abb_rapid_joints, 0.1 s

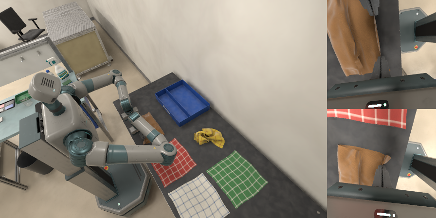R joints 66 27 -94 129 63 -92 13, 389 -67 19, 0 0 -100, -100 0 0, 2. L joints 67 30 -96 131 63 -90 12, 388 88 19, 0 0 -100, -100 0 0, 2. Torso joints 751. Base. Camera 322 -797 1150, 23 60 -77, 85 -50 -13
T_ROB_R: MoveAbsJ [65.8,26.7,-94.2,129.3,63.5,-92.2,12.8], vmax, fine, tool0;
T_ROB_R: g_MoveTo 2.0;
T_ROB_L: MoveAbsJ [67.0,29.8,-95.9,131.0,63.3,-90.3,12.3], vmax, fine, tool0;
T_ROB_L: g_MoveTo 2.0;
Set_torso [751.1];
Set_base [0.0,0.0,0.0];

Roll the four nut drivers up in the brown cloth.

T_ROB_R: MoveAbsJ [67.6,26.9,-92.3,128.4,67.5,-92.3,11.3], vmax, fine, tool0;
T_ROB_R: g_MoveTo 0.0;
T_ROB_L: MoveAbsJ [68.9,30.0,-94.1,130.2,67.3,-90.4,10.8], vmax, fine, tool0;
T_ROB_L: g_MoveTo 0.0;
Set_base [-0.2,0.0,0.0];
